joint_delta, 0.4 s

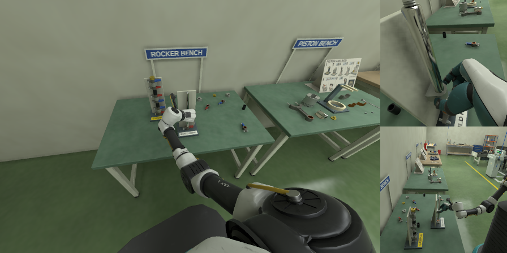R joints 40 -5 57 -57 -74 130, 659 -315 162, 67 -21 -71, -28 -96 1, 16, tips 14 25 125, 15 66 126, 7 45 63, -10 42 56, -22 42 51. Torso joints 340. Base. Head -26 44. Camera 86 -39 703, 62 -32 -72, -44 -90 2

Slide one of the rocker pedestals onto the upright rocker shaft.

R494511344457592643485t503524493i504476491m500500501r500500500l500500500 B500500500 E501500
